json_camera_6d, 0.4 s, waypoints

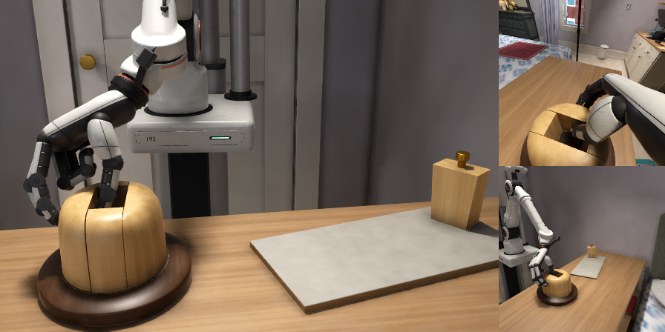R -259 67 819, 7 99 -15, -99 5 -11, 43, tips 22 33 177, 34 97 178, 9 97 178, -14 61 79, -31 59 72. Camera 449, -1 -94 -34
{"arm": {"position": [-0.259, 0.067, 0.819], "rotation": [0.103, -0.155, -0.983, -0.992, 0.051, -0.112], "gripper": 0.043, "thumb": [0.022, 0.033, 0.177], "index": [0.034, 0.097, 0.178], "middle": [0.009, 0.097, 0.178], "ring": [-0.014, 0.061, 0.079], "little": [-0.031, 0.059, 0.072]}}

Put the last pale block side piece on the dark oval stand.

{"arm": {"position": [-0.258, 0.065, 0.819], "rotation": [0.102, -0.147, -0.984, -0.992, 0.053, -0.110], "gripper": 0.047, "thumb": [0.021, 0.031, 0.177], "index": [0.034, 0.099, 0.178], "middle": [0.009, 0.100, 0.178], "ring": [-0.015, 0.060, 0.079], "little": [-0.030, 0.059, 0.073]}}
